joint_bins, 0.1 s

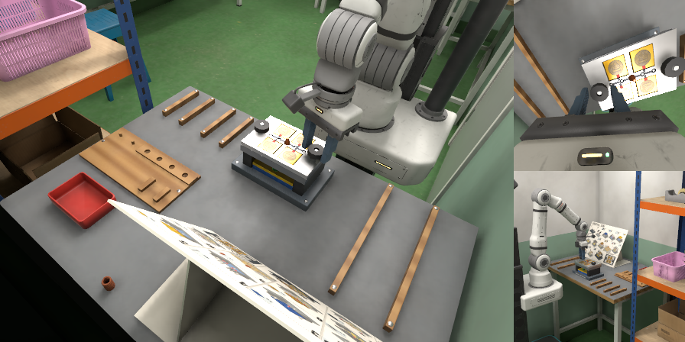R joints 0 0 133 0 47 -165, 395 2 115, 0 0 -100, -26 -97 0, 41. Torso joints 393. Camera 850 153 545, -57 -36 -74, -58 81 6

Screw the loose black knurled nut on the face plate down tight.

128 128 128 128 128 170 3 128
